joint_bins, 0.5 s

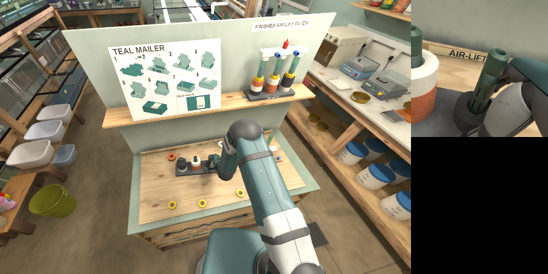R joints -28 65 110 -43 35, 531 288 932, 7 43 -90, 100 2 9, 70, tips 15 4 124, 21 89 125, 4 89 125. Torso joints 860. Base. Head 14 49. Camera 15 191 1808, 63 15 -76, 23 -97 0

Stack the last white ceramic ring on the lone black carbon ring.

142 108 136 146 130 182 128 128 128 128 128 128 128 128 128 128 128 128 128 128 128
